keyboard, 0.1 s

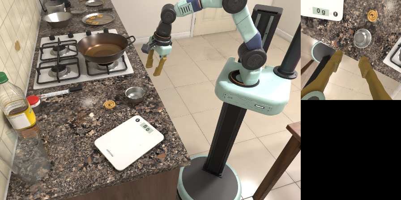R 10 490 747, -22 97 2, -54 -14 83, 40. Camera 1593, 0 66 75, 100 0 0

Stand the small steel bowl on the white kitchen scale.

> a8 f17 s1 k1 e3 j2
